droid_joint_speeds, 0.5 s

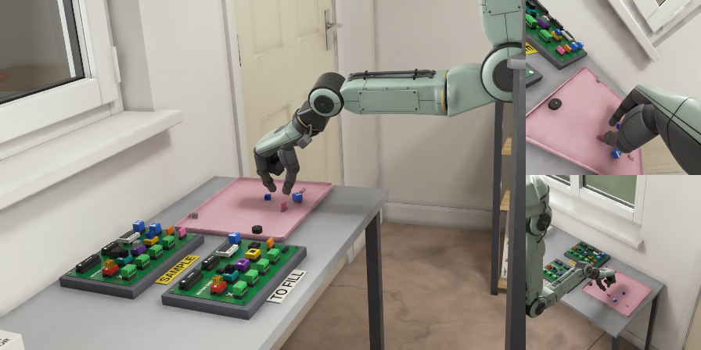R joints -26 -15 103 -17 -47 9, 469 148 70, 16 -15 -98, 93 35 10, 5, tips 19 39 149, 21 73 151, 8 53 90, -13 48 79. Torso joints 770. Camera -623 1045 576, 75 -58 -32, -64 -77 -9

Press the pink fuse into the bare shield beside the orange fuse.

[0.17, 0.02, -0.10, 0.13, 0.12, -0.19, 0.96, 0.000, 0.000, 0.000, 0.000, 0.000, 0.000, 0.000, 0.000, 0.000, 0.000, 0.000, 0.000, 0.000]
